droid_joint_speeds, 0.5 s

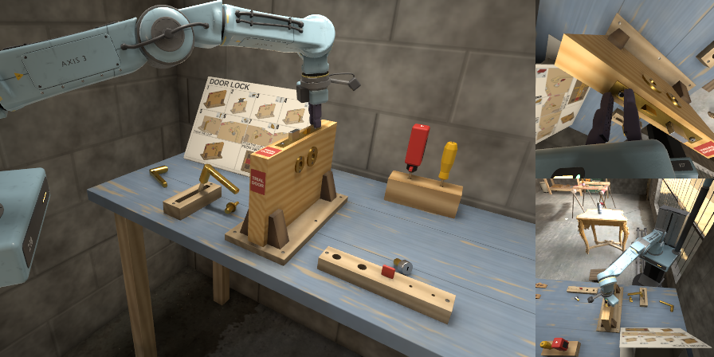R joints -8 68 -14 29 -12 89 161, 804 68 243, 16 2 -99, -11 -99 -4, 16. Torso joints 578. Base. Camera 353 -684 486, 36 83 -42, 92 -38 5

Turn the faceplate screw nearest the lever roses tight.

[0.04, -0.06, 0.21, 0.06, -0.19, -0.04, -1.43, 0.78, 0.000, 0.000, 0.000, 0.000]
